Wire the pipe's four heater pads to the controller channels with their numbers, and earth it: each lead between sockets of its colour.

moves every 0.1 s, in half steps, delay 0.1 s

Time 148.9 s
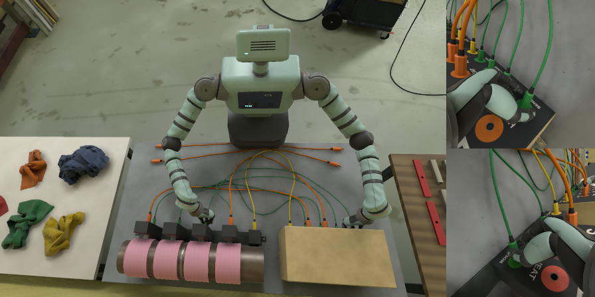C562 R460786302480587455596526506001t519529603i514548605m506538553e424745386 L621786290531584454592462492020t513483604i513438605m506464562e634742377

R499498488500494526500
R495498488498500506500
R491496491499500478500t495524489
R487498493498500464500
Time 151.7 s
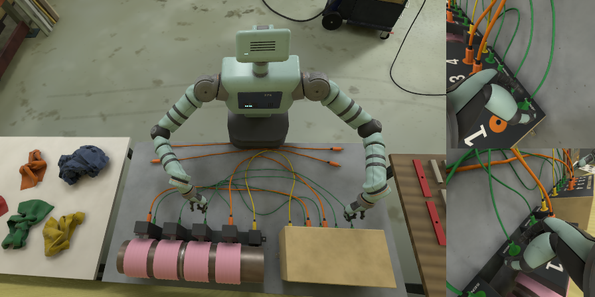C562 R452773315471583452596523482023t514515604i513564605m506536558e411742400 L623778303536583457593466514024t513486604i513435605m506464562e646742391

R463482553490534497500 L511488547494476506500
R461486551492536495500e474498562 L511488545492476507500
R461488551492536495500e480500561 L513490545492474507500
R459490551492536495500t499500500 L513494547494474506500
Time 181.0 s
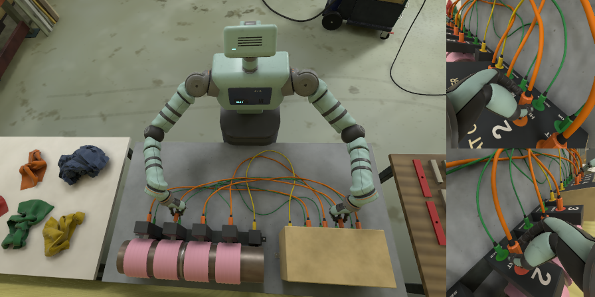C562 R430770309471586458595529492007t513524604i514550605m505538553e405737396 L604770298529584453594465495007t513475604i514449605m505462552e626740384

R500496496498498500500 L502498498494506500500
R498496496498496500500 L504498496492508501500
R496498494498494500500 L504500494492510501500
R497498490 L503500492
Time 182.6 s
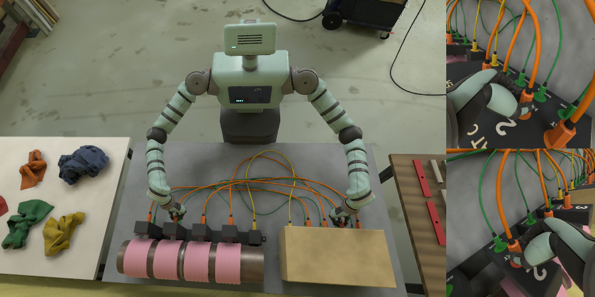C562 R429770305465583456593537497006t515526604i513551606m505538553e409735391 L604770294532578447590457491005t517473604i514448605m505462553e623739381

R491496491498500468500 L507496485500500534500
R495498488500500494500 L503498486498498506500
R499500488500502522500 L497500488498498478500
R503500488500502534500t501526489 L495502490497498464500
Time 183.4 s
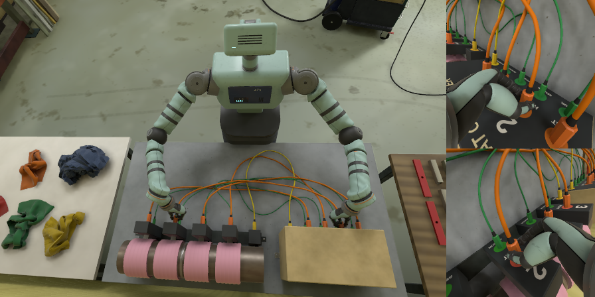C562 R429770304466583456593537497006t517526604i514551606m505538553e410735390 L604770293532578447590457491005t518472604i513448606m505462552e622739380

R498500500 L500500502
R500500500500502498500
L500498500500500500500
Rt500527488i505471485
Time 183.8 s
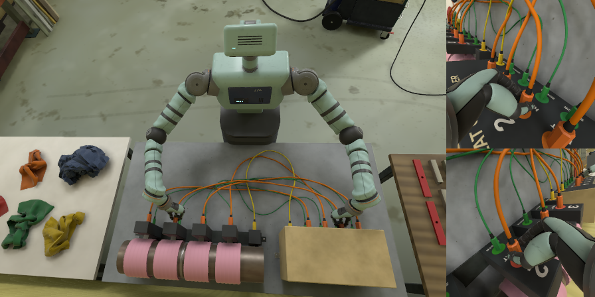C562 R429770304472585456596529497006t516525604i513550606m505538553e408736392 L604770293526581447593465491005t517473604i513448606m505462552e623739381

hold
Rt500521492i504478490 Lt499480492i504523490
Rt500507498i501492497 Lt499493498i501508498
Rt500499500i499500500 Lt500501500i500499500
Rt500499500i500501500 Lt500501500i499499500
Rt500498500i500502500 Lt500502500i500498500
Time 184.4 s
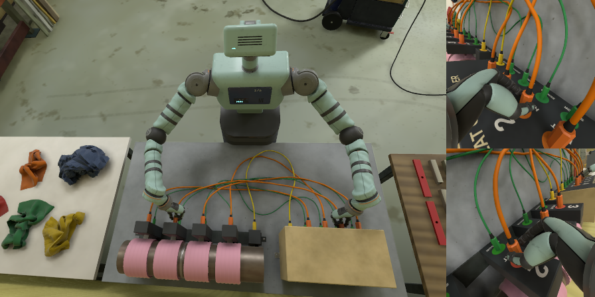C562 R429770304472585456596529496009t516524604i513552606m505538553e408736392 L604770293525581447593465491008t517475604i513446606m505462552e623739382

Rt500498500i500502500 Lt500502500i500498500
Rt500495500i500507500m500500501 Lt499505500i500494499m500500501
Rt498489500i500512500m500500502 Lt497511500i499490499m500502503
Rt498487500i500514499m500499507 Lt497513500i500488499m500501507
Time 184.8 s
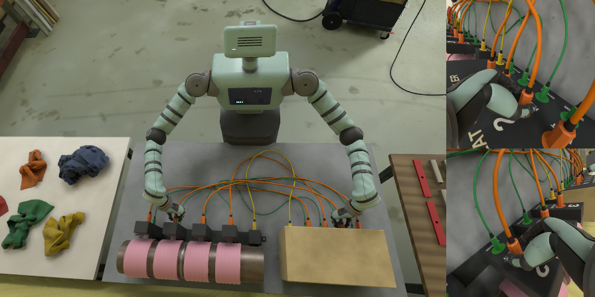C562 R429770304472585456596529496014t516520604i513556606m505537553e408736392 L604770293526581447593465491013t517478604i513443606m505462553e624739382

Rt498492500m500499507 Lt497510500i500491500m500501507
Rm500499506 Lm500499506
Rt499500500m500500504 Lm500500504
Rt499500500
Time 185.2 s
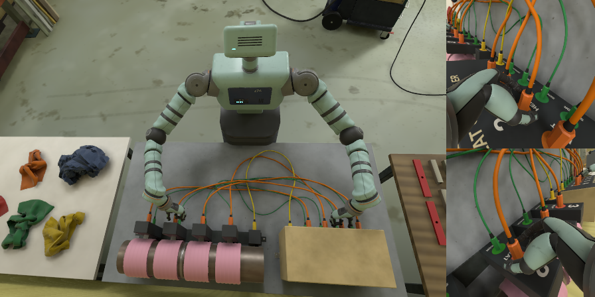C562 R429770304472585456596529496029t514510604i513568605m505536560e408736393 L604770293526581447593465491029t514489604i513432605m505463560e624739382

Lt499500500
R500494504 Lm500500501
R500488506 L500490506
R501482510 L501482510
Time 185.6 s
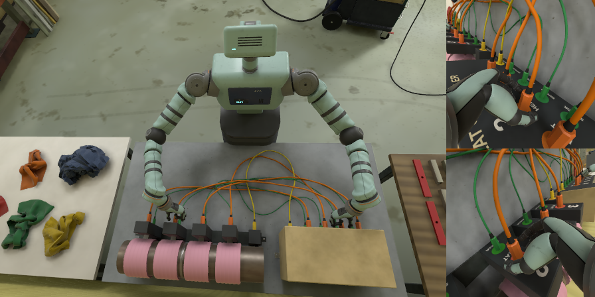C562 R429770304472585456596529496029t513510604i513568605m505536562e408736393 L604770293526581447593465491029t513489604i513432605m505464562e624739382

R501472516 L499472516
R502462524 L500462524
R501452536 L503452536
R501446546 L503446546
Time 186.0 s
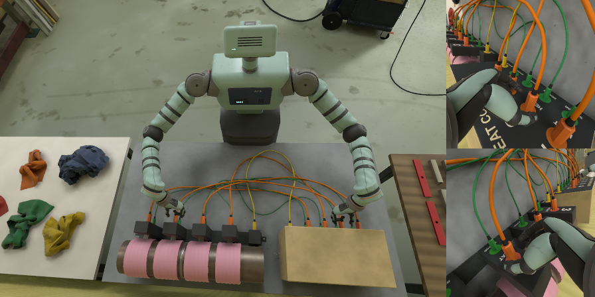C562 R430763308472585456596529496029t513510604i513568605m505536562e405734395 L604764297526581447593465491029t513489604i513432605m505464562e627738384

R504442560 L504442560
R505442572 L505440570
R504446578 L506446578e543476547
R504452580 L506452580e540476549
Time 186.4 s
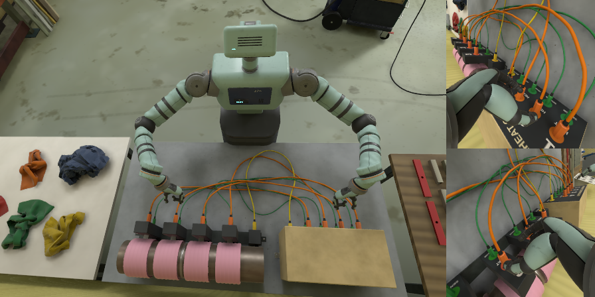C562 R431751322472585455596529496029t513510604i513568605m505536562e397728403 L605752310526581447593464492029t513489604i513432605m505464562e636732392

R503460574 L505460574e535474548
R503468566 L505468566e531474546
R504476554 L504476554e525478538
R503482542 L503482542e516484529
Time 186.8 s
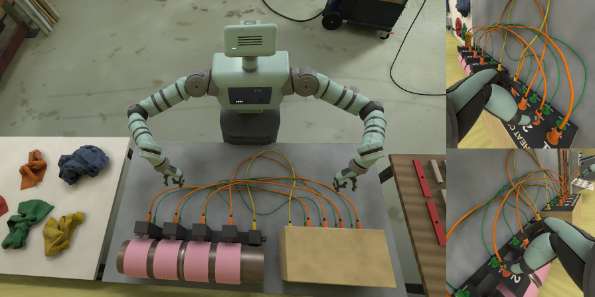C562 R431744337472585455596529496029t513510604i513568605m505536562e389721414 L606744326526581447593464492029t513489604i513432605m505464562e645727403

R502490522 L502490524
hold
R500498502
hold
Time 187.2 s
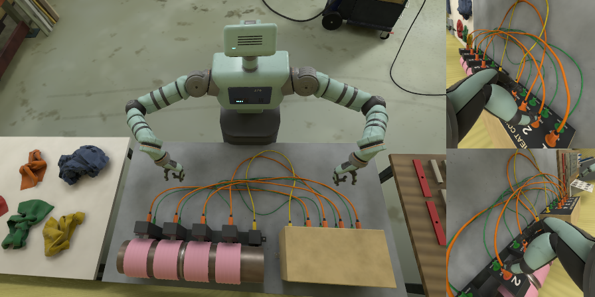C562 R432742341472585456596529496029t513510604i513568605m505536562e387718418 L607743330526581447593465491029t513489604i513432605m505464562e647725408

hold
hold
hold
hold
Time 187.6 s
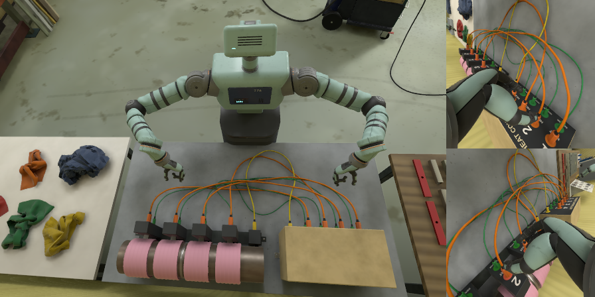C562 R432742341472585456596529496029t513510604i513568605m505536562e387718419 L607743330526581447593465491029t513489604i513432605m505464562e647725408

hold
hold
hold
hold
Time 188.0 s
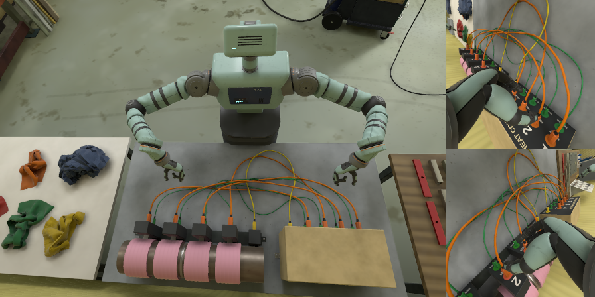C562 R432742341472585456596529496029t513510604i513568605m505536562e387718419 L607743330526581447593465491029t513489604i513432605m505464562e647725408

hold
hold
hold
hold
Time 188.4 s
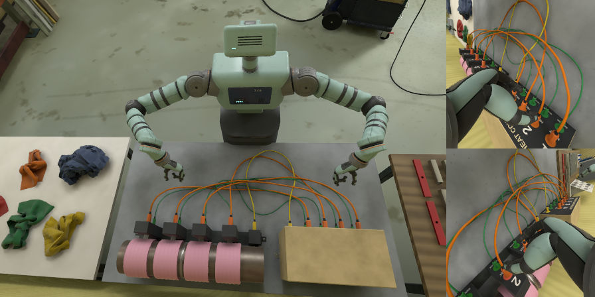C562 R432742341472585456596529496029t513510604i513568605m505536562e387718419 L607743330526581447593465491029t513489604i513432605m505464562e647725408

done
